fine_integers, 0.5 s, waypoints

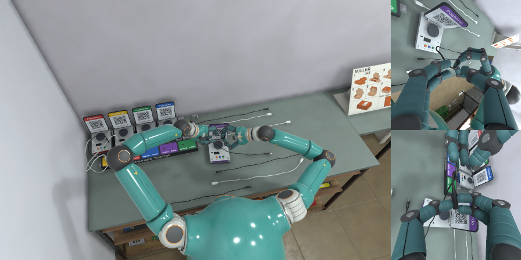R 494 -91 244, 45 70 -55, 77 1 64, 6, tips 0 -13 129, 12 10 130, -12 10 130. L 478 -36 294, 18 -66 -73, 12 -72 69, 17, tips 0 18 145, 12 -17 147, -12 -17 147. Base. Camera -257 201 1388, 58 -12 -80, -21 -98 -1
49391,-9108,24357,-16030,-21941,-14554,562,0,-1286,12874,1152,978,13010,-1151,995,12980,47793,-3624,29431,23766,2317,1592,1742,0,1781,14540,1151,-1681,14658,-1151,-1660,14675,0,0,0

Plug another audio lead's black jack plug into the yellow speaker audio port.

49392,-9093,24368,-16040,-21917,-14556,0,0,-900,12677,1152,636,12847,-1151,649,12824,48887,-5324,28297,24542,1005,2473,1806,0,1826,14546,1151,-1759,14705,-1151,-1693,14686,1,-7,0
